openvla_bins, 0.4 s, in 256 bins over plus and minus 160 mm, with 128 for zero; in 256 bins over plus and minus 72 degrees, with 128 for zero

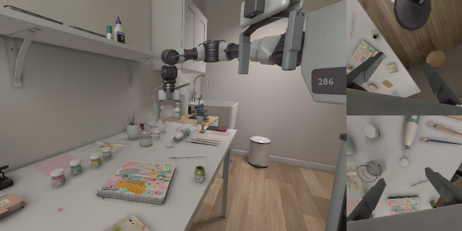R -20 3 901, 0 98 18, 100 0 -1, 104. L 186 -102 347, 0 98 18, 31 17 -94, 104. Camera 339, 0 -98 -18

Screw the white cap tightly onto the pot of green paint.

129 137 129 128 127 129 157 128 128 128 128 128 128 255
